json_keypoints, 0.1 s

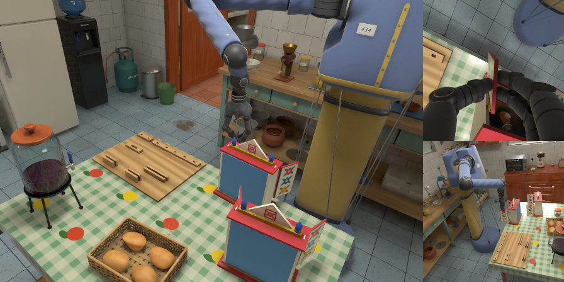R 491 -403 209, -3 6 -100, -31 95 7, 0, tips 0 -11 174, 15 11 177, -15 11 177. Base. Camera 1488 8 880, -74 -40 -55, -50 86 6
{"arm": {"points": [494.6, -410.2, 329.1, 494.4, -412.3, 208.7, 488.1, -393.3, 210.1], "thumb": [0.0, -11.2, 174.0], "index": [15.2, 11.2, 176.7], "middle": [-15.2, 11.4, 176.7]}, "base": [0.0, 0.0, 0.000]}

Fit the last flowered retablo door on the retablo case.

{"arm": {"points": [500.1, -414.0, 327.4, 499.0, -413.7, 207.0, 492.9, -394.7, 208.7], "thumb": [0.0, 5.3, 165.5], "index": [15.2, -3.3, 170.5], "middle": [-15.2, -2.8, 170.5]}, "base": [-0.1, 0.0, 0.000]}
